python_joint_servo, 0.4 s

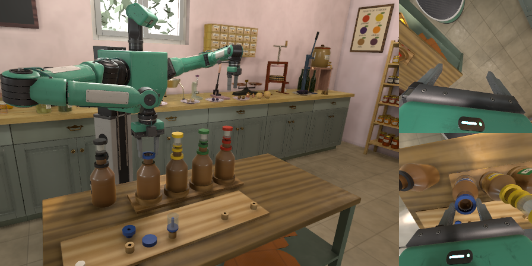R joints 74 84 -83 132 -97 85 -98, 390 -383 207, 0 1 -100, 55 83 0, 50. L joints 118 74 -102 118 104 -100 45, 462 384 381, 0 0 -100, 0 100 0, 110. Torso joints 666. Base. Camera 929 -1141 578, -38 87 -30, 91 41 4
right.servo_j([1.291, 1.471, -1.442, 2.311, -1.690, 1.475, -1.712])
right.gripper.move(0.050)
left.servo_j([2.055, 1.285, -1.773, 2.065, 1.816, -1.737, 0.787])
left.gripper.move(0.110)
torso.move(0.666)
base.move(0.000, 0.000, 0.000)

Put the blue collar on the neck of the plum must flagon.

right.servo_j([1.263, 1.467, -1.458, 2.305, -1.722, 1.445, -1.710])
right.gripper.move(0.041)
